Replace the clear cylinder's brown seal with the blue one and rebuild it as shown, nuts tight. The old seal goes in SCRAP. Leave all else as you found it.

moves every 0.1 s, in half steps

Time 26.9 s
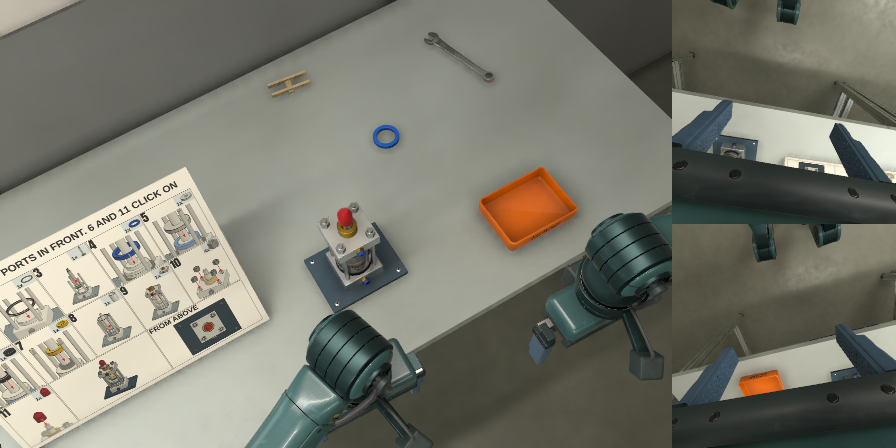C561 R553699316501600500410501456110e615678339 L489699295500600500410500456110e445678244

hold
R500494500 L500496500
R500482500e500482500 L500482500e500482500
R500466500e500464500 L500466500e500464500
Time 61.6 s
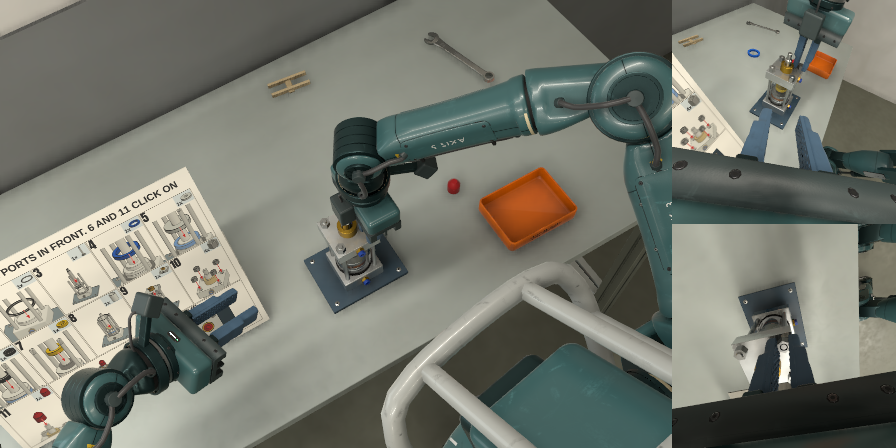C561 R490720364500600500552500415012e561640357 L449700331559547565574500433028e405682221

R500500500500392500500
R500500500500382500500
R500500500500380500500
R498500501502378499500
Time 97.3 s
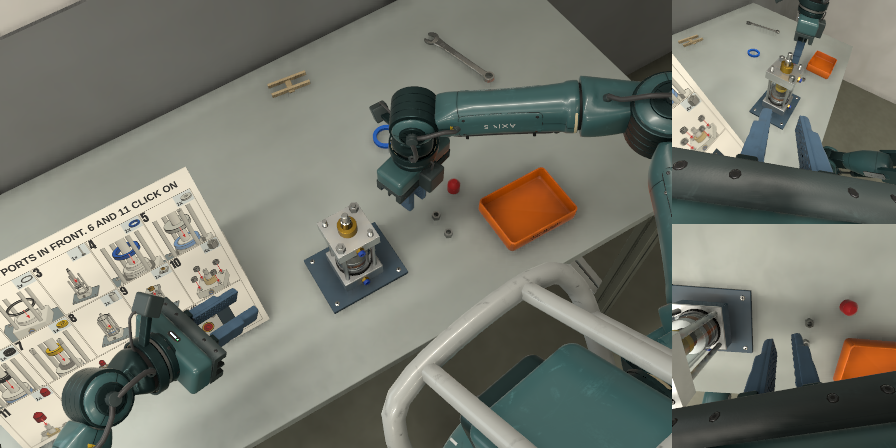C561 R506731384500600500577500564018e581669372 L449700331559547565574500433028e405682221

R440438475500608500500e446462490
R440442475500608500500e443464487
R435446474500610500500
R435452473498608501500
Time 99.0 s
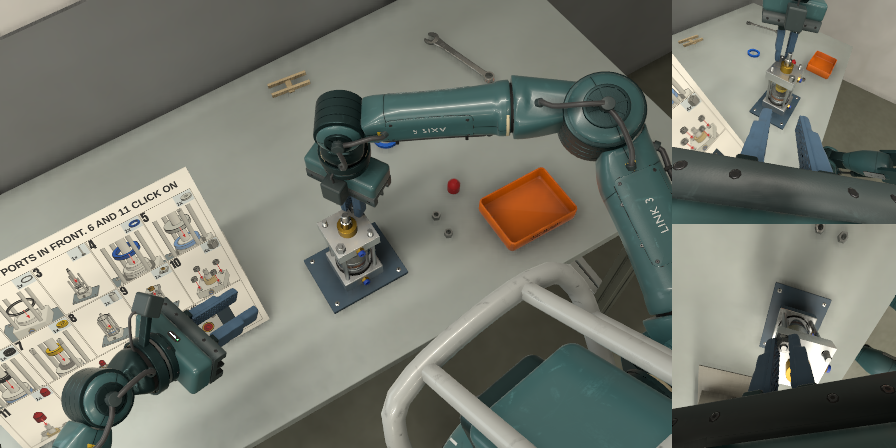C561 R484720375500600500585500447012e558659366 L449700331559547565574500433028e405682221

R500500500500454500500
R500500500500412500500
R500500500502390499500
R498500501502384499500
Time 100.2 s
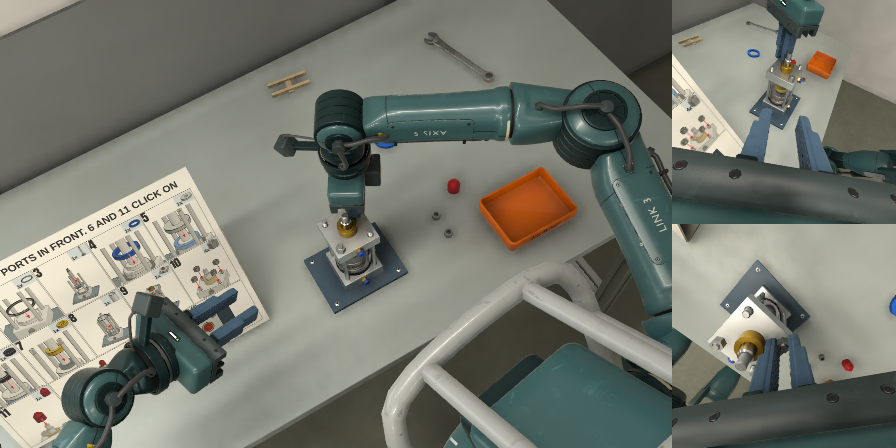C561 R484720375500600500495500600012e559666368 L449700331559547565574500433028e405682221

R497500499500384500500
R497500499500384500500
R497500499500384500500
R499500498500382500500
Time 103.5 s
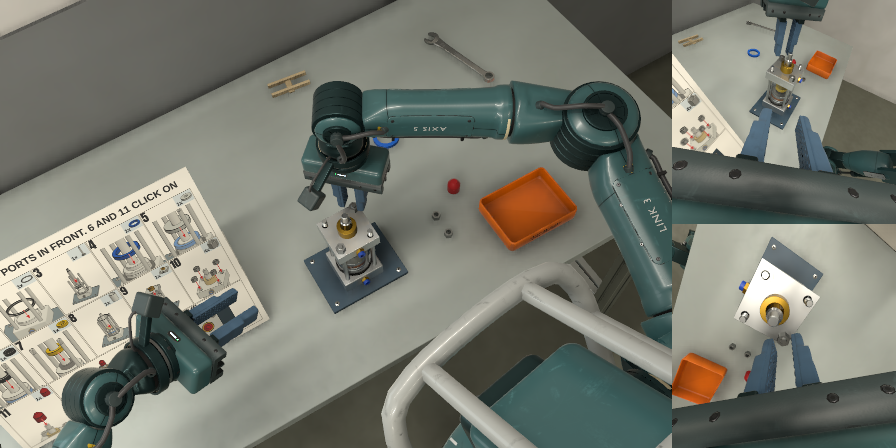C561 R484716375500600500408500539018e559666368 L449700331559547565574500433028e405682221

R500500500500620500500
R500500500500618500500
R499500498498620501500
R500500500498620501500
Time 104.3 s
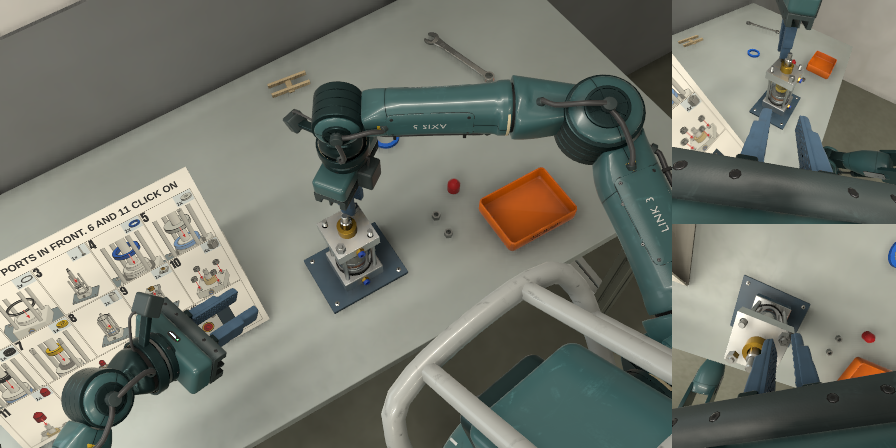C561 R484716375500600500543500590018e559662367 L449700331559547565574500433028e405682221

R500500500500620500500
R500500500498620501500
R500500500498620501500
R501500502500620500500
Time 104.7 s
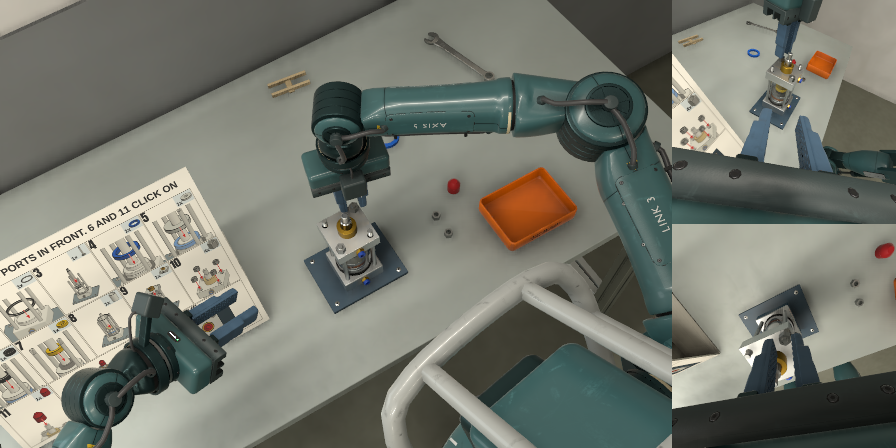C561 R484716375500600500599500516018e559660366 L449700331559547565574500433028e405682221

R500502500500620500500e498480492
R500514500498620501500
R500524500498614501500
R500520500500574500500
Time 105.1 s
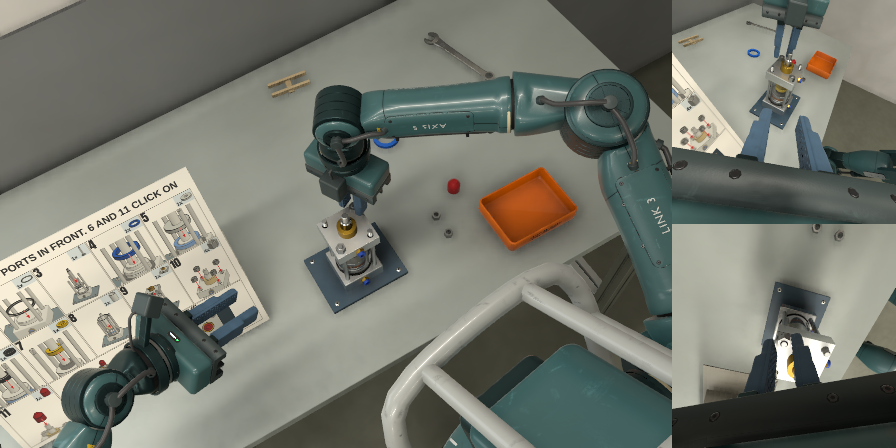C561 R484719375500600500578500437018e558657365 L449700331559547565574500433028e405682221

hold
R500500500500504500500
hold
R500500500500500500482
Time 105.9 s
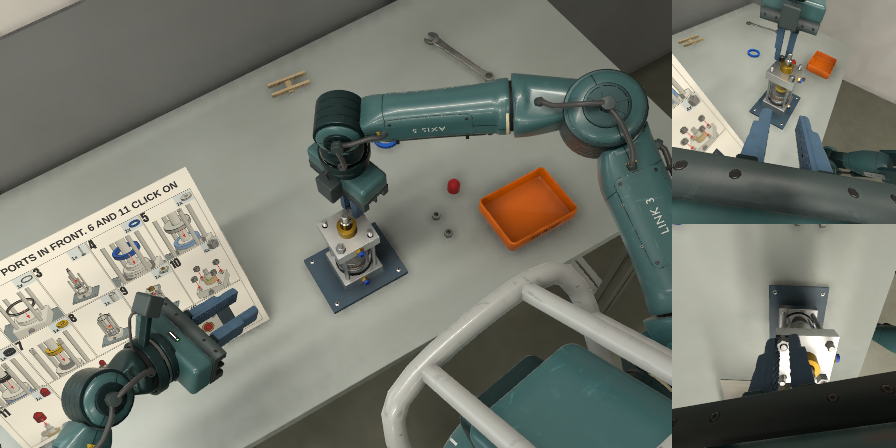C561 R484720375500600500569500428012e558657365 L449700331559547565574500433028e405682221

R500500500500452500500
R500500500500406500500
R500500500500382500500
R500500500500380500500
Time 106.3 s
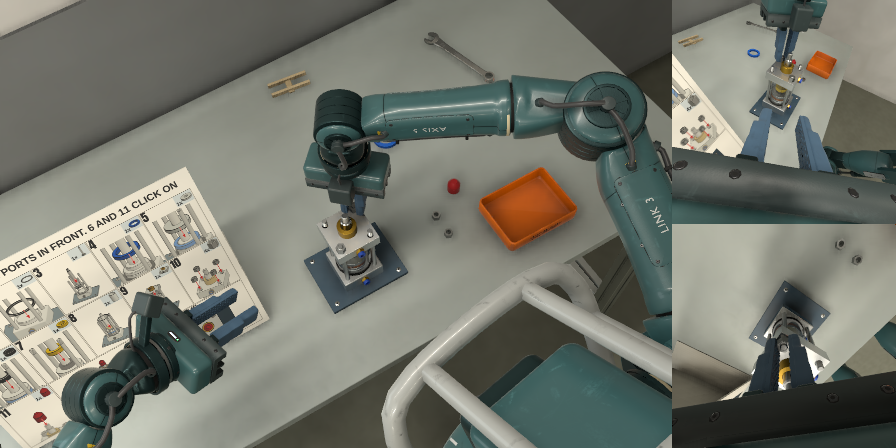C561 R484720375500600500599500485012e559660366 L449700331559547565574500433028e405682221

R500500500502380499500
R498500501502380499500
R498500501502378499500
R498500501500378500500
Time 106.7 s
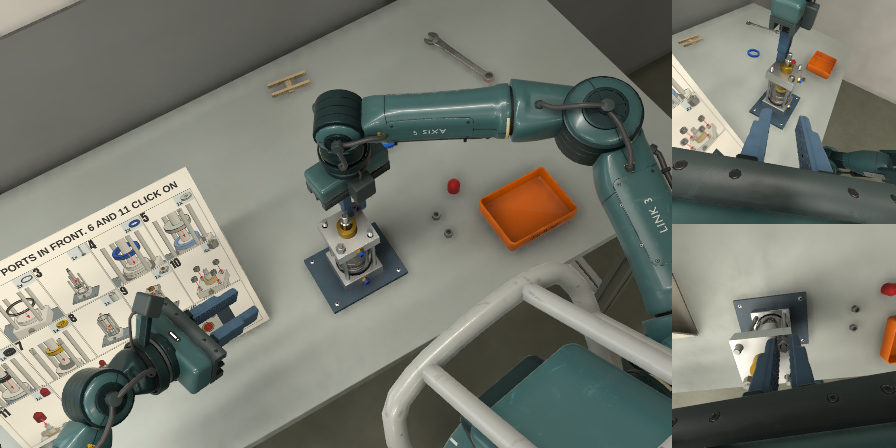C561 R485720375501600500582500557012e559663367 L449700331559547565574500433028e405682221

R498500501501378502500e505506503
R498500501501378502500
R498500501500378500500
R498500501502378499500
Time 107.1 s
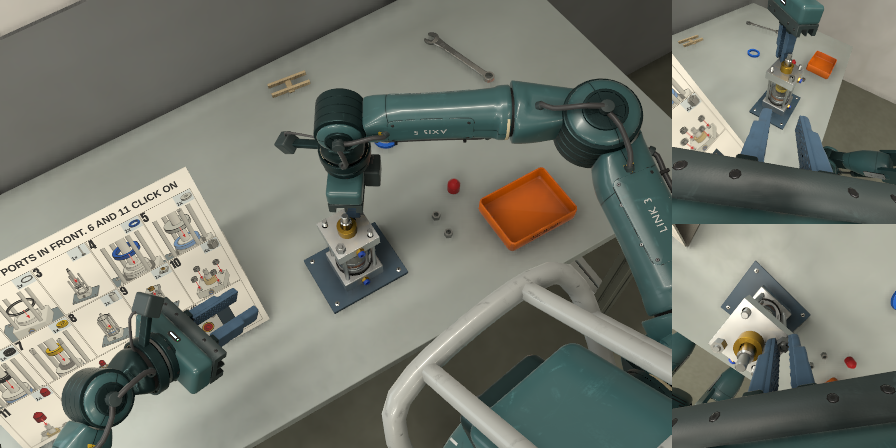C561 R485720375501600500499500600012e559665367 L449700331559547565574500433028e405682221

R497500499502378499500
R497500499500378500500
R497500499500378500500
R497500499500378500500
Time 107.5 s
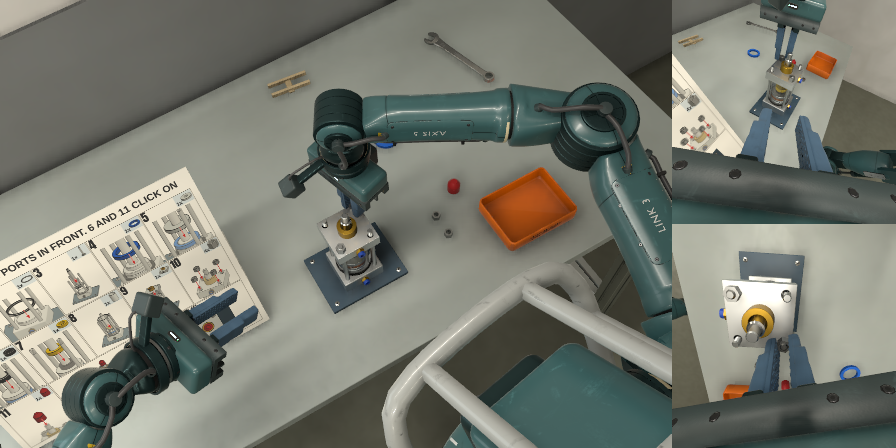C561 R485720375501600500429500571012e559667368 L449700331559547565574500433028e405682221

R497500499500378500500
R499500498500378500500
R499500498500378500500
R499500498500378500500e500500500
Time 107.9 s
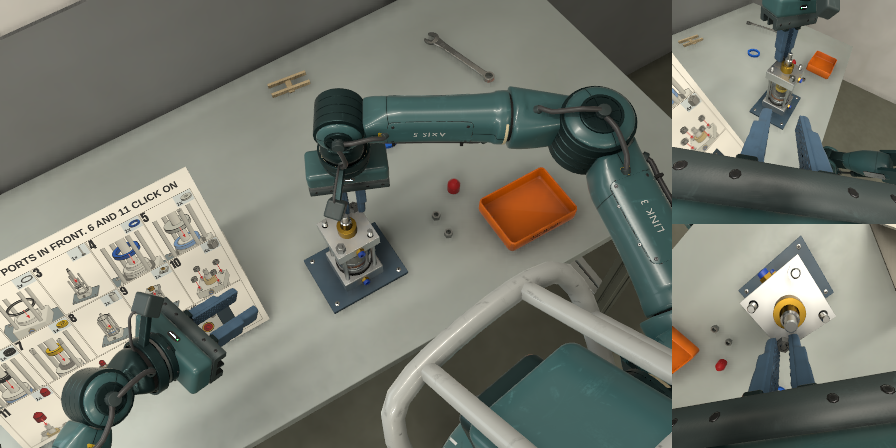C561 R484720375500600500402500481012e559669368 L449700331559547565574500433028e405682221

R499500498500376500500
R499500498502378499500
R499500498502378499500
R499500498500386500500
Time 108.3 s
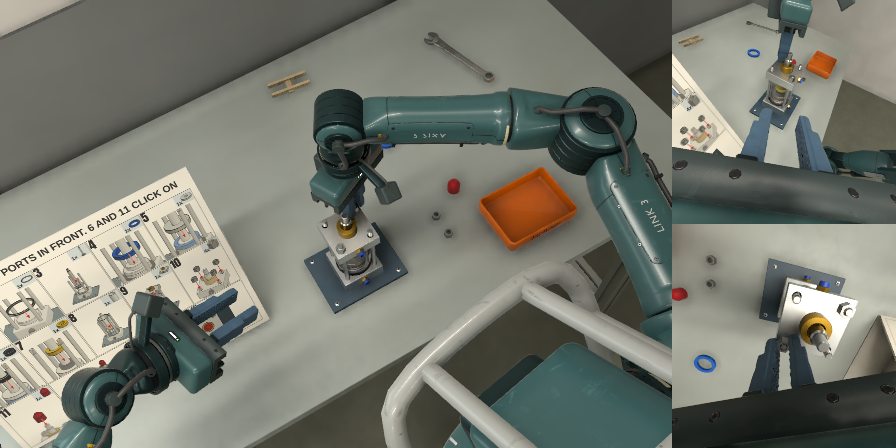C561 R484720375500600500452500413012e559670368 L449700331559547565574500433028e405682221

R499500498500426500500
hold
hold
R500500500500500500500
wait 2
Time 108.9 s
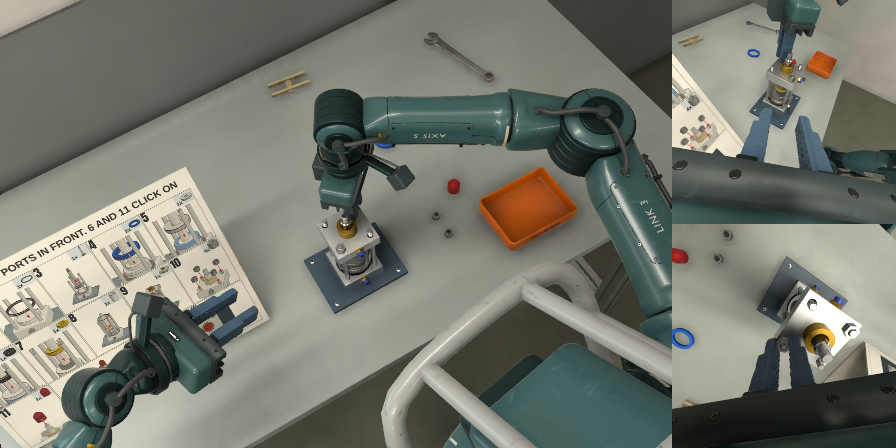C561 R484720375500600500472500404012e559671368 L449700331559547565574500433028e405682221

R500500500500500500514
R500500500500500500506
hold
hold
R500498500500502500500
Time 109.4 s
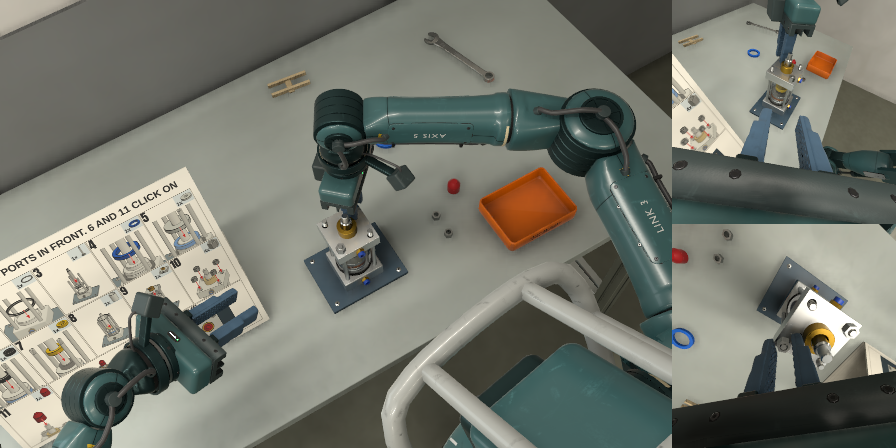C561 R484720375500600500472500404018e559671368 L449700331559547565574500433028e405682221

R500488500500510500500
R500476500500524500500
R500480500500562500500
R500492500498596501500
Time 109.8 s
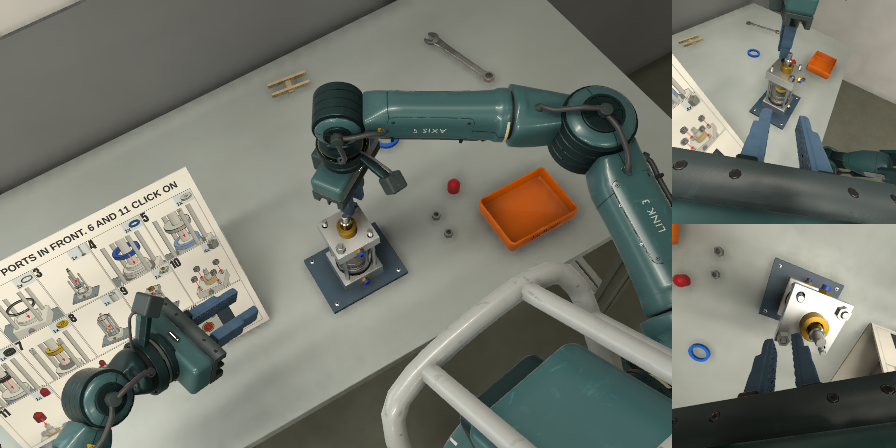C561 R484716375500600500444500417018e558669368 L449700331559547565574500433028e405682221

R500500500498616501500
R501500502500620500500
R500500500500620500500e501486497
R500500500498620501500
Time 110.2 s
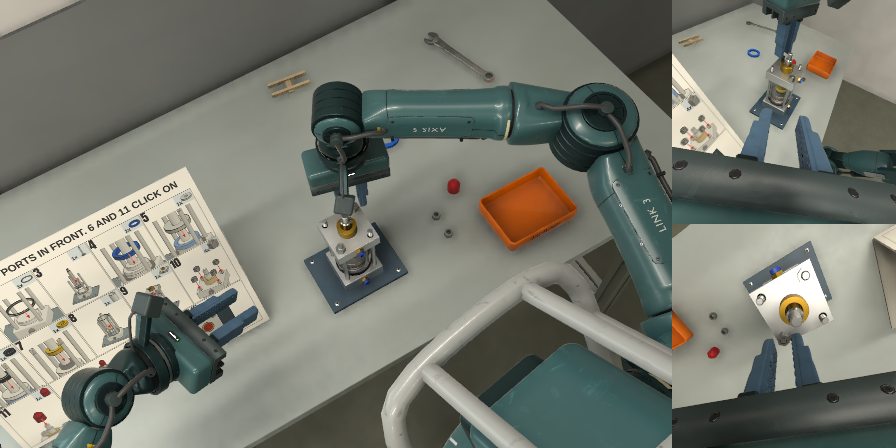C561 R484716375500600500403500477018e558667368 L449700331559547565574500433028e405682221

R499500498498620501500
R502502499498618501500
R500500500500618500500
R500500500500620500500
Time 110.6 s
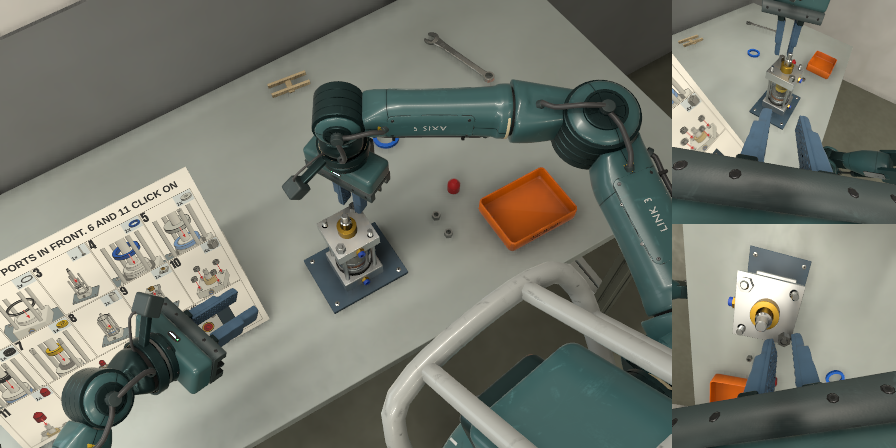C561 R484716375500600500426500567018e559666368 L449700331559547565574500433028e405682221

R500500500500620500500
R500500500498618501500e503486497
R500500500498618501500
R500500500500618500500
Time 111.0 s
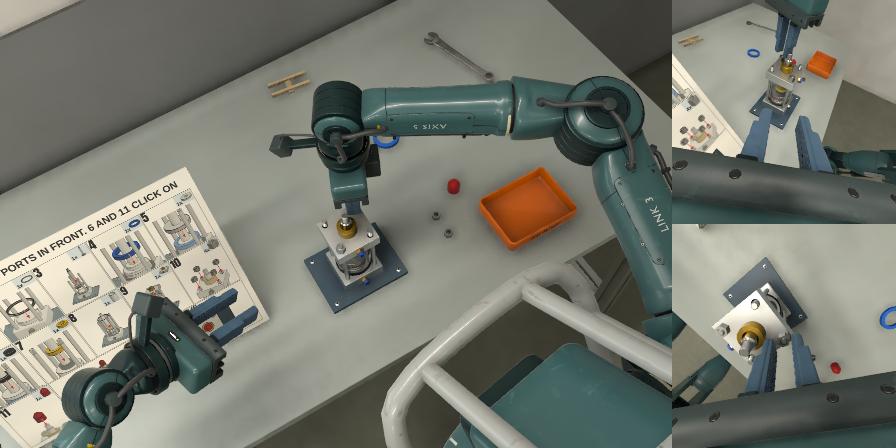C561 R484716375500600500491500600018e559663367 L449700331559547565574500433028e405682221

R499500498500620500500
R500500500500620500500
R500500500498618501500
R500500500498618501500
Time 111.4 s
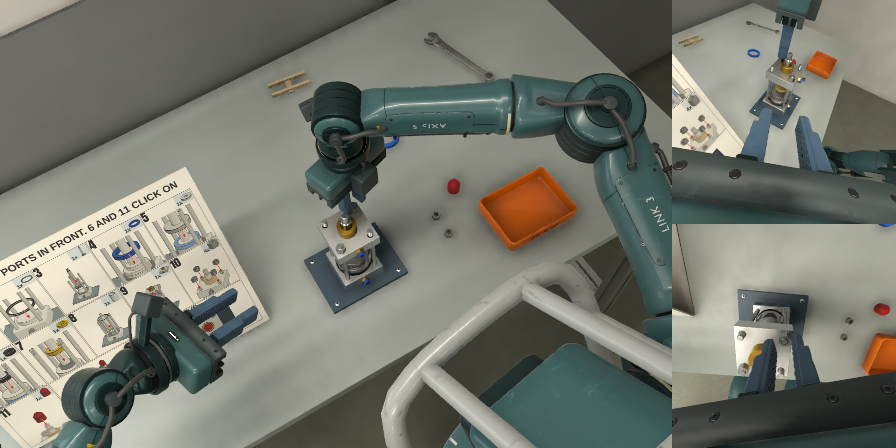C561 R484716375500600499576500565018e559661366 L449700331559547565574500433028e405682221

R500500500500620500500e500480494
R500498500500620500500
R500498500500620500500
R500502500498620501500
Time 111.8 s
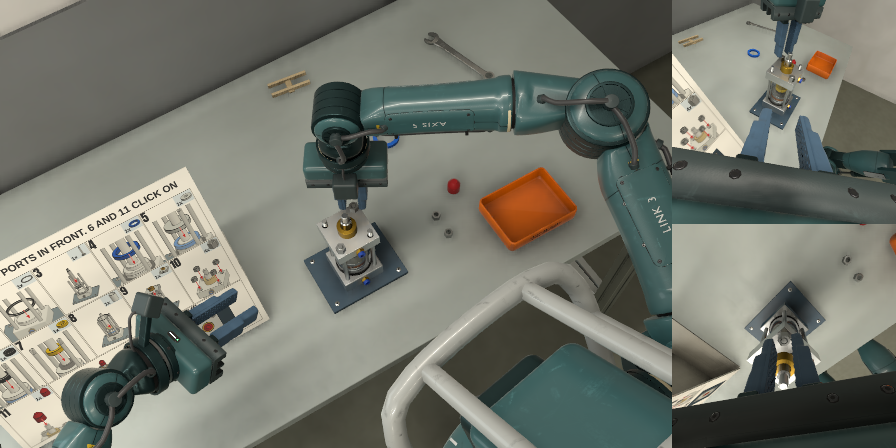C561 R484716375500600500599500485018e558657365 L449700331559547565574500433028e405682221

R500514500498620501500
R500524500500614500500
R500520500500574500500
hold
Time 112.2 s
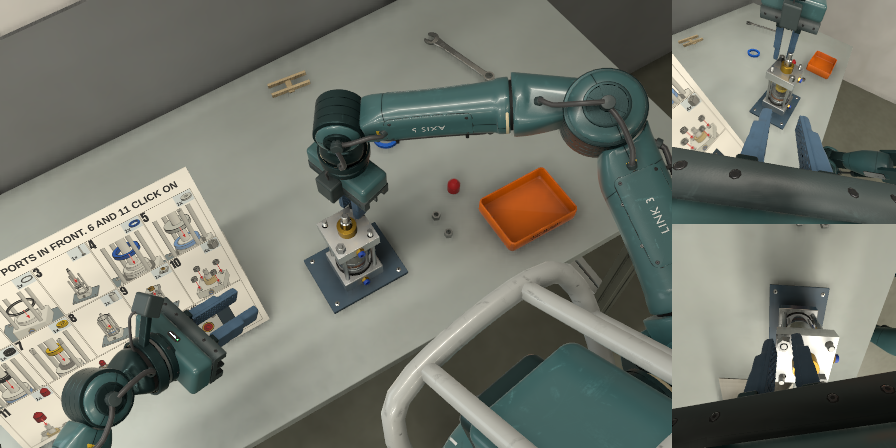C561 R484720375500600500569500428018e558656365 L449700331559547565574500433028e405682221

R500500500500504500500
R500500500500500500500
hold
R500500500500500500482
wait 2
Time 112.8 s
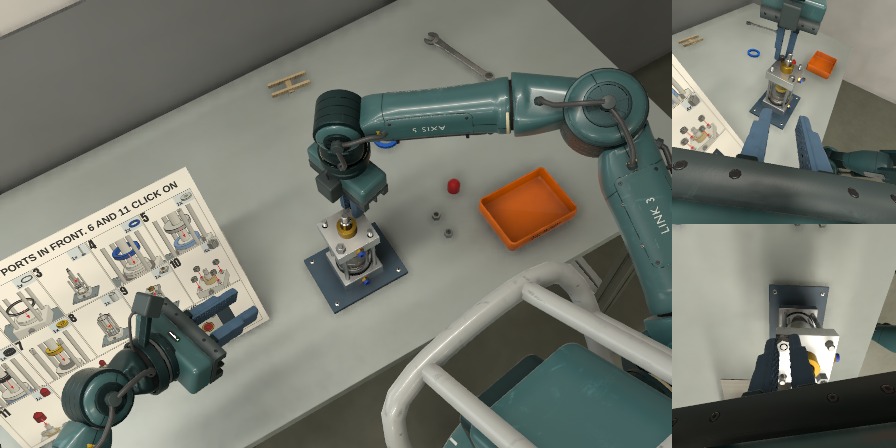C561 R484720375500600500569500427013e558656365 L449700331559547565574500433028e405682221

hold
R500500500500492500500
R500500500500452500500
R500500500500406500500
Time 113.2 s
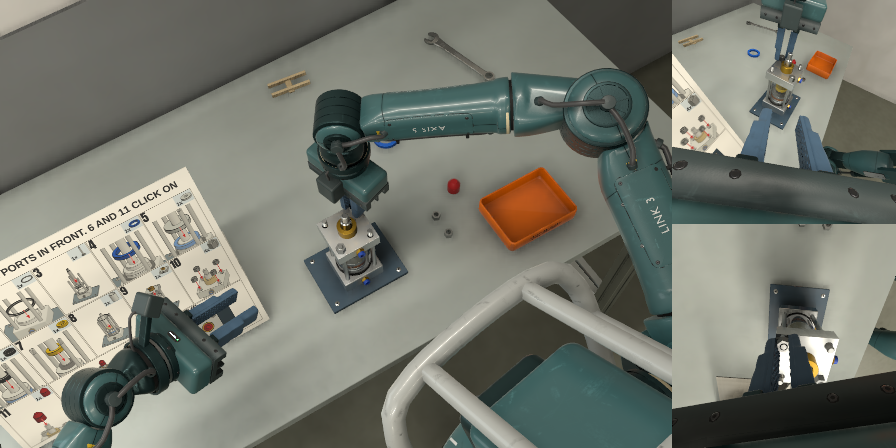C561 R484720375500600500578500437012e558657365 L449700331559547565574500433028e405682221

R500500500500382500500
R500500500502380499500e501512504
R500500500502380499500
R498500501502380499500
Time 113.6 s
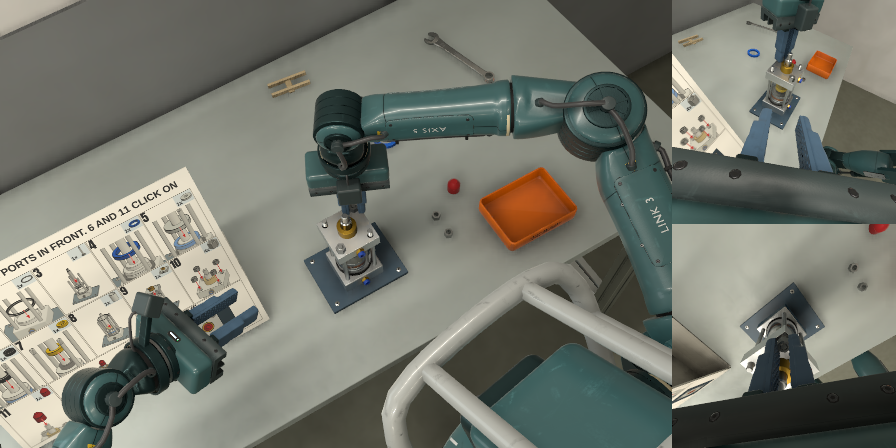C561 R484720375500600500600500506012e559660366 L449700331559547565574500433028e405682221

R498500501500378500500
R498500501500378500500
R498500501501378502500
R498500501501378502500e501504502
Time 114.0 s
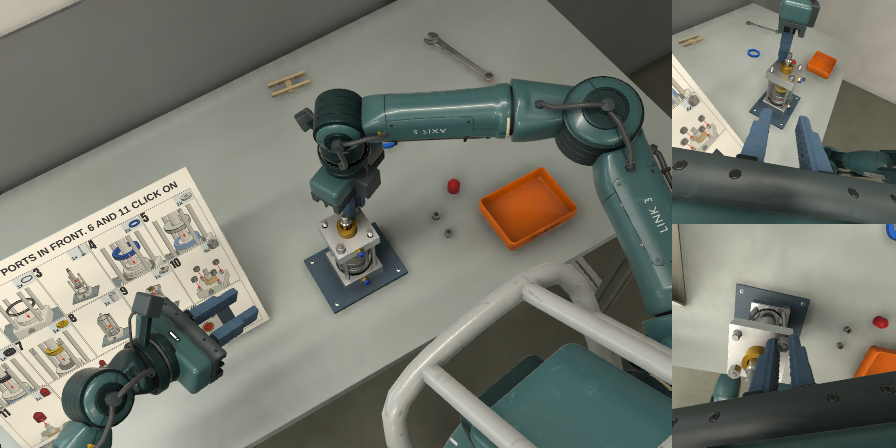C561 R485720375501600500560500580012e559663367 L449700331559547565574500433028e405682221

R498500501501378502500
R498500501502378499500
R497500499502378499500
R497500499500378500500
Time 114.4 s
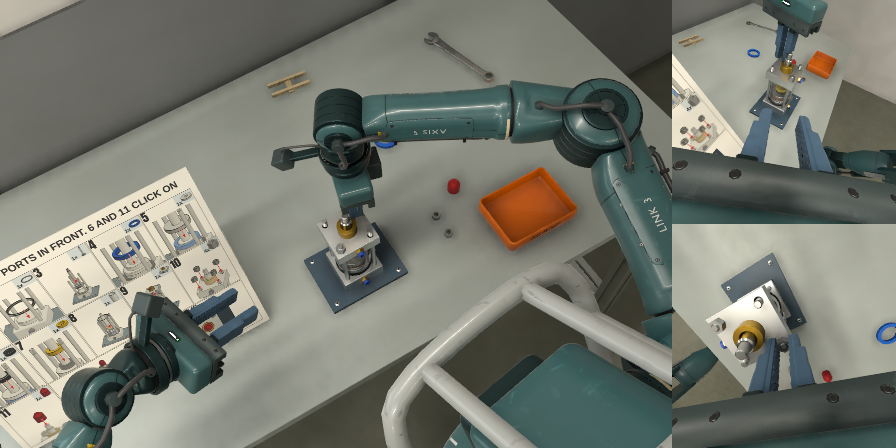C561 R485720375501600500467500594012e559665367 L449700331559547565574500433028e405682221

R497500499500376500500
R497500499500378500500
R497500499500378500500
R499500498500378500500
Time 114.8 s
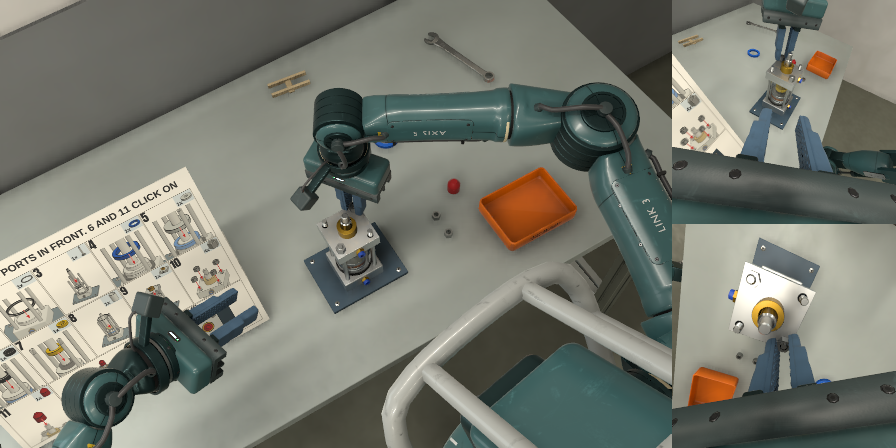C561 R484719375501600500406501535012e559667368 L449700331559547565574500433028e405682221

R499500498500378500500
R499500498500378500500
R499500498500378500500
R499500498500378500500
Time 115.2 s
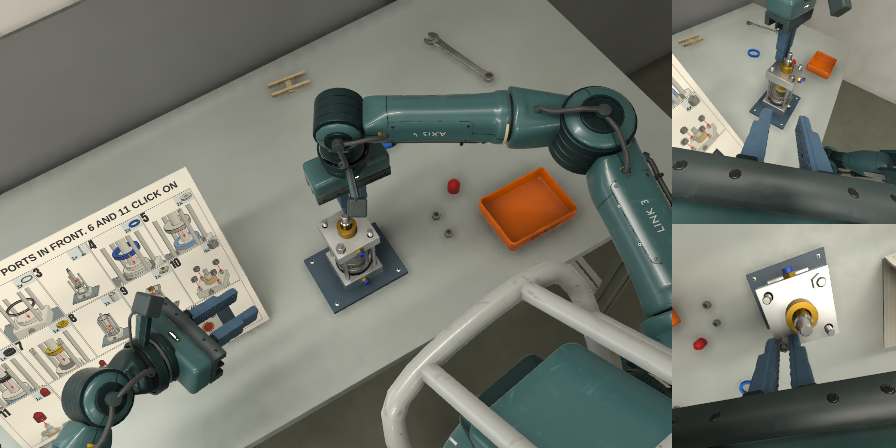C561 R484719375500600500413500450012e559669368 L449700331559547565574500433028e405682221

R499500498502378499500e500500500
R499500498502386499500
R501500497500426500500
R501500497500470500500
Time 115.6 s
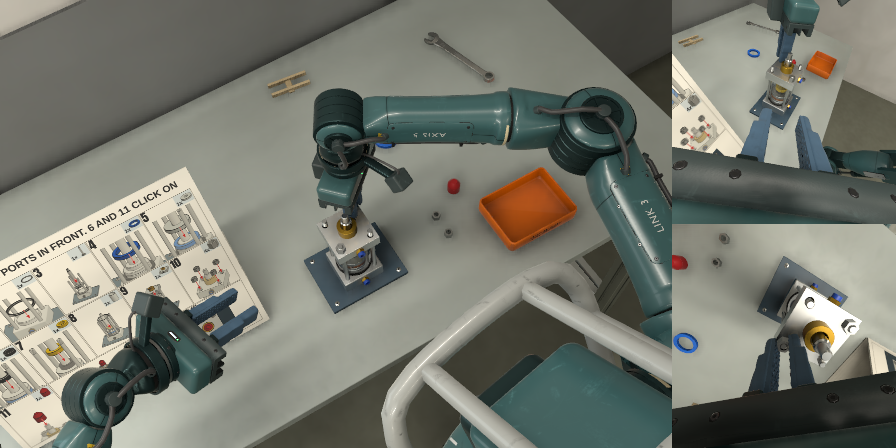C561 R484719375500600500470500405012e559670368 L449700331559547565574500433028e405682221

hold
hold
R502500499500500500514
R502500499500502500506
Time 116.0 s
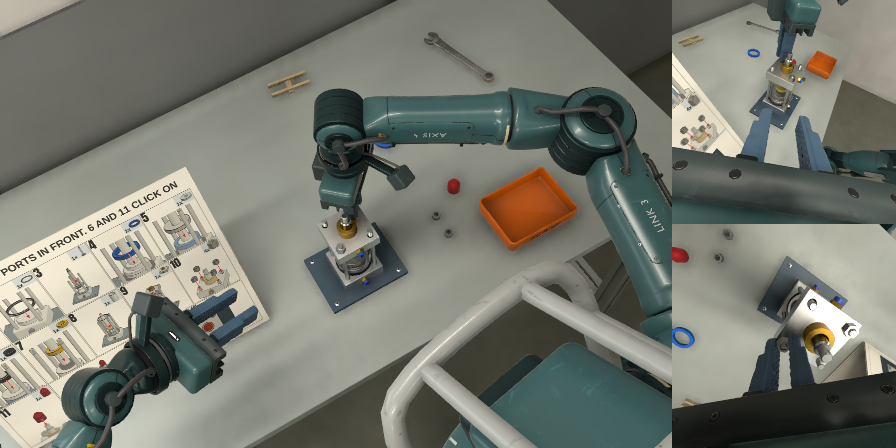C561 R484719375500600500473500404014e559670368 L449700331559547565574500433028e405682221

hold
R500500500
R500494500500506500500
R500482500500514500500
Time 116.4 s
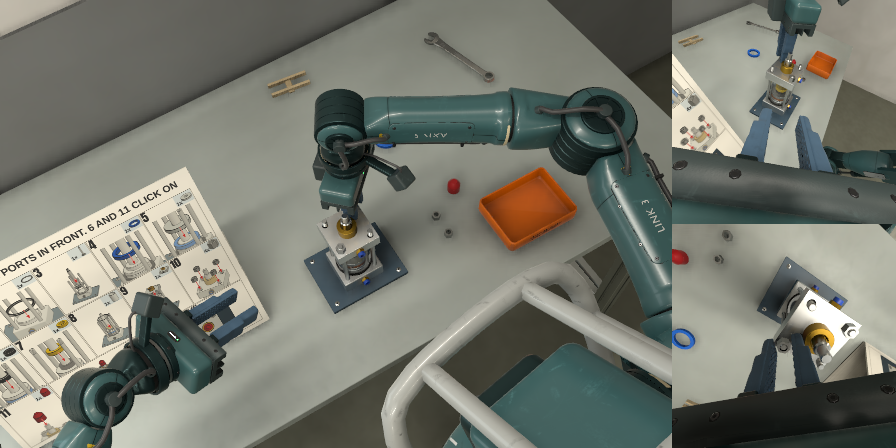C561 R484719375500600500471500404018e559670368 L449700331559547565574500433028e405682221

R500478500500542500500
R498488501498580501500
R499498503498608501500
R501500502498618501500
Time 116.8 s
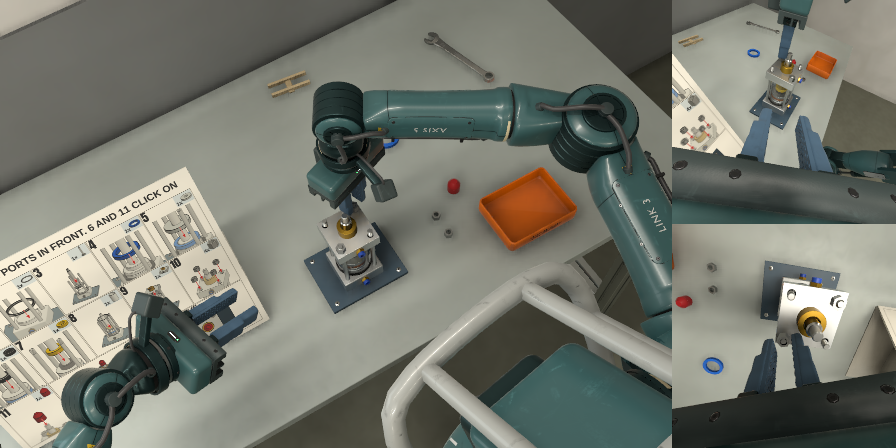C561 R484716375500600500428500431018e559668368 L449700331559547565574500433028e405682221

R500500500500620500500
R499500498500620500500e503486497
R499500498498618501500
R500500500498618501500
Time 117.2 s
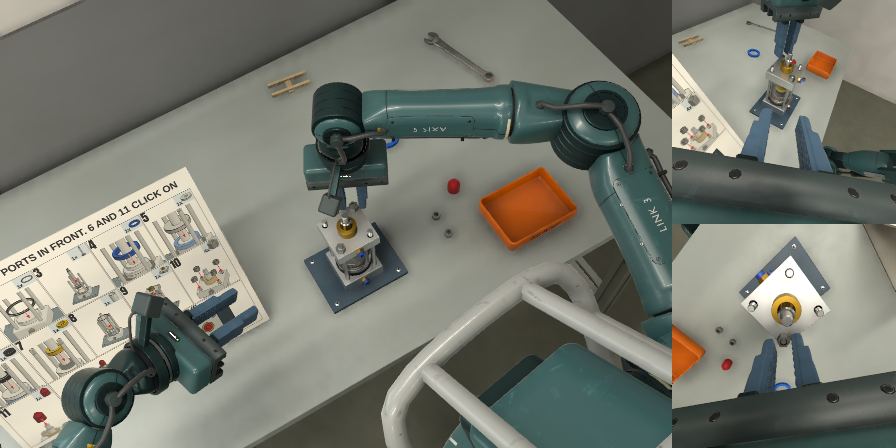C561 R484716375500600500400500509018e559666368 L449700331559547565574500433028e405682221

R500500500498620501500
R500500500500620500500
R500500500500618500500
R500500500498618501500
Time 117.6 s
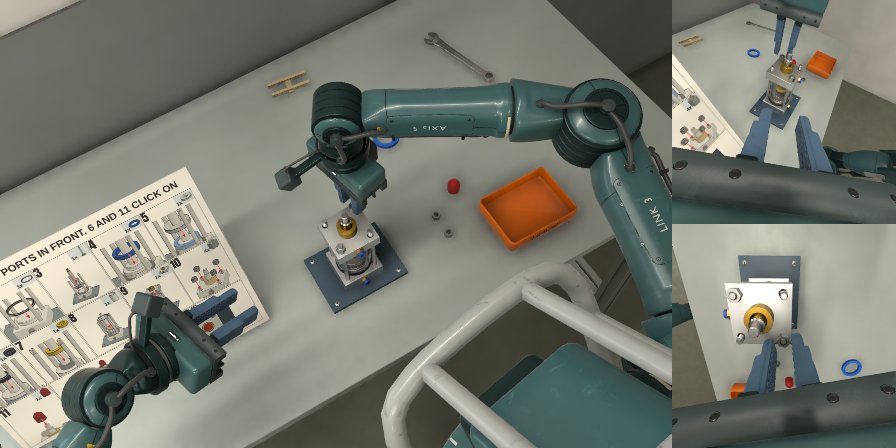C561 R484716375500600500442500581018e559664367 L449700331559547565574500433028e405682221

R500500500498618501500e501484496
R500500500500620500500
R499498498500620500500
R500498500498620501500
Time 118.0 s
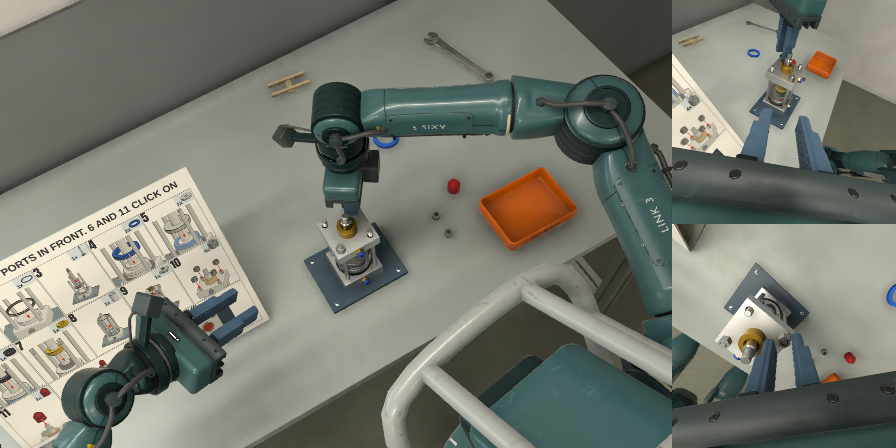C561 R484716375500600500523500597018e559661366 L449700331559547565574500433028e405682221

R500500500498620501500
R500500500500620500500
R500500500500620500500
R500500500500618500500
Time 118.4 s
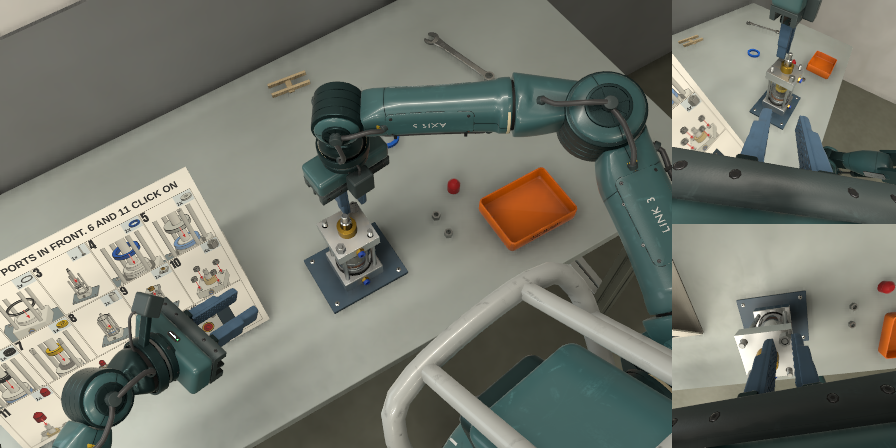C561 R484716375500600500583500555018e559659366 L449700331559547565574500433028e405682221

R500500500498618501500e500480494
R500500500498620501500
R500506500500620500500
R500518500500622500500
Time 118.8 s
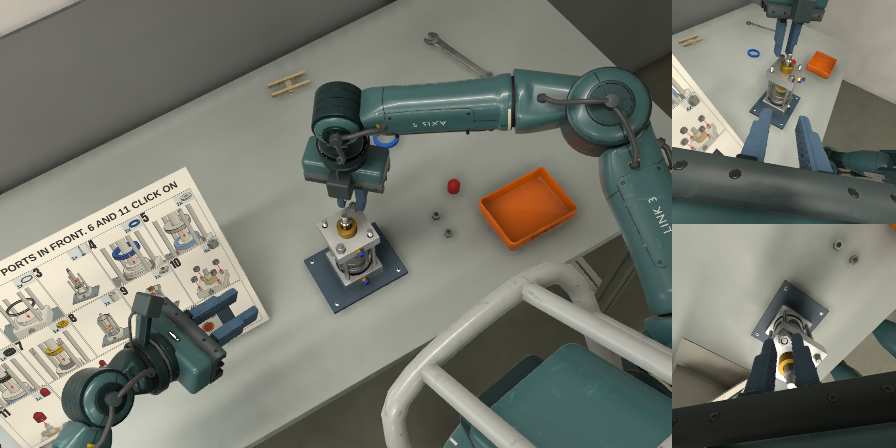C561 R484717375500600500593500464018e558656364 L449700331559547565574500433028e405682221

R500520500500596500500
R500512500498550501500
hold
hold
